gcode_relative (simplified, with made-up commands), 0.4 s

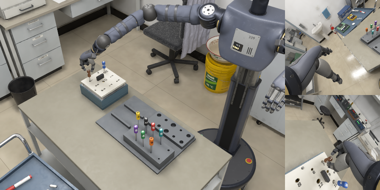R 505 -716 1043, 0 0 -100, 38 -92 0, 16, tips 15 25 125, 15 69 126, 7 43 71, -10 41 63, -22 40 58. L 458 255 1341, 0 0 -100, -98 19 0, 96, tips 15 12 123, 21 -106 124, 4 -106 125, -13 -107 122, -28 -104 102. Base. Camera 1413 362 2143, -58 -44 -69, -60 80 0

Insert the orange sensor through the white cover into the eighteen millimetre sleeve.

T1 G91 G1 X17.7 Y56.3 Z35.3 A0.2 B0.0 C5.5 S15.8
T1 M100 (middle) -0.5 0.3 2.3
T1 M100 (ring) 0.0 0.0 1.3
T1 M100 (little) -0.3 -1.0 0.8
